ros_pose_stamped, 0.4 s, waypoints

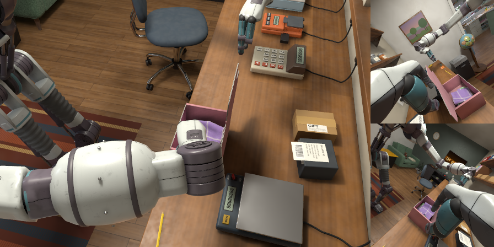R 695 -275 1044, -7 22 -97, -27 93 23, 22, tips 21 29 153, 23 87 155, 8 55 93. L 750 161 1090, -1 -31 -95, 4 95 -31, 22, tips 21 -28 153, 23 -87 155, 9 -54 93. Base. Camera 835 -764 1743, -19 63 -75, 96 29 0
right_pose: {position: {x: 0.6947, y: -0.2746, z: 1.0444}, orientation: {x: 0.142, y: -0.983, z: -0.114, w: 0.020}}
right_gripper: {position: 0.0221}
right_thumb: {thumb_x: 0.0209, thumb_y: 0.0286, thumb_z: 0.1533}
right_index: {index_x: 0.0226, index_y: 0.0874, index_z: 0.1547}
right_middle: {middle_x: 0.0085, middle_y: 0.0547, middle_z: 0.0932}
left_pose: {position: {x: 0.7497, y: 0.1611, z: 1.0900}, orientation: {x: -0.019, y: -0.987, z: 0.160, w: 0.001}}
left_gripper: {position: 0.0219}
left_thumb: {thumb_x: 0.0212, thumb_y: -0.0284, thumb_z: 0.1531}
left_index: {index_x: 0.0227, index_y: -0.0873, index_z: 0.1551}
left_middle: {middle_x: 0.0089, middle_y: -0.0541, middle_z: 0.0933}
base: {forward: 0.0000, left: 0.0000, turn_left: 0.000}

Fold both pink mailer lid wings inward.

right_pose: {position: {x: 0.7485, y: -0.2030, z: 1.0441}, orientation: {x: 0.313, y: -0.940, z: -0.129, w: 0.048}}
right_gripper: {position: 0.0223}
right_thumb: {thumb_x: 0.0211, thumb_y: 0.0289, thumb_z: 0.1533}
right_index: {index_x: 0.0225, index_y: 0.0871, index_z: 0.1546}
right_middle: {middle_x: 0.0085, middle_y: 0.0547, middle_z: 0.0933}
left_pose: {position: {x: 0.7483, y: 0.1484, z: 1.0615}, orientation: {x: -0.246, y: -0.958, z: 0.142, w: 0.037}}
left_gripper: {position: 0.0220}
left_thumb: {thumb_x: 0.0211, thumb_y: -0.0290, thumb_z: 0.1532}
left_index: {index_x: 0.0227, index_y: -0.0874, index_z: 0.1551}
left_middle: {middle_x: 0.0088, middle_y: -0.0540, middle_z: 0.0934}
base: {forward: 0.0000, left: 0.0002, turn_left: 0.000}
